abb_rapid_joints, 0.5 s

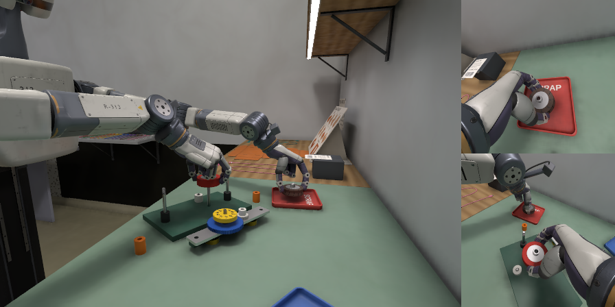R joints 85 29 -91 100 55 -53 85, 590 31 920, -5 42 -90, 99 11 0, 57, tips 15 10 124, 24 82 125, 7 82 125, -11 42 56, -22 41 51. L joints 77 15 -77 42 49 -55 67, 816 169 860, 12 -23 -96, -88 -47 0, 56, tips 15 -9 124, 24 -80 125, 6 -80 125, -10 -42 56, -22 -42 51. Torso joints 637. Base. Camera 781 -603 1121, -20 96 -20, 98 20 0
T_ROB_R: MoveAbsJ [84.8,29.1,-91.4,100.3,54.5,-53.2,84.9], vmax, fine, tool0;
T_ROB_R: g_MoveTo 56.7;
T_ROB_R: Set_thumb [15.0,9.9,124.2];
T_ROB_R: Set_index [24.1,81.5,125.2];
T_ROB_R: Set_middle [6.5,81.7,125.0];
T_ROB_R: Set_ring [-10.5,42.5,56.4];
T_ROB_R: Set_little [-21.8,41.0,51.1];
T_ROB_L: MoveAbsJ [77.3,15.4,-77.3,41.5,49.3,-55.3,67.1], vmax, fine, tool0;
T_ROB_L: g_MoveTo 56.2;
T_ROB_L: Set_thumb [14.8,-9.0,124.2];
T_ROB_L: Set_index [23.8,-80.2,125.3];
T_ROB_L: Set_middle [5.9,-80.3,125.5];
T_ROB_L: Set_ring [-9.8,-42.1,56.4];
T_ROB_L: Set_little [-22.0,-41.8,51.4];
Set_torso [636.5];
Set_base [0.0,0.0,0.0];

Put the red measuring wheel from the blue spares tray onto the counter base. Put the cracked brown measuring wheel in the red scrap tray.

T_ROB_R: MoveAbsJ [83.3,29.1,-91.7,100.1,52.7,-52.5,85.3], vmax, fine, tool0;
T_ROB_R: g_MoveTo 42.0;
T_ROB_R: Set_thumb [16.2,28.7,122.2];
T_ROB_R: Set_index [22.5,72.0,124.3];
T_ROB_R: Set_middle [6.2,71.9,123.1];
T_ROB_R: Set_ring [-10.3,42.3,56.5];
T_ROB_R: Set_little [-21.0,40.3,51.4];
T_ROB_L: MoveAbsJ [77.0,15.4,-77.4,41.7,49.1,-55.1,67.4], vmax, fine, tool0;
T_ROB_L: g_MoveTo 41.7;
T_ROB_L: Set_thumb [16.1,-27.1,122.3];
T_ROB_L: Set_index [22.8,-70.2,124.1];
T_ROB_L: Set_middle [5.9,-71.0,123.8];
T_ROB_L: Set_ring [-9.9,-41.9,56.4];
T_ROB_L: Set_little [-21.5,-41.4,51.7];
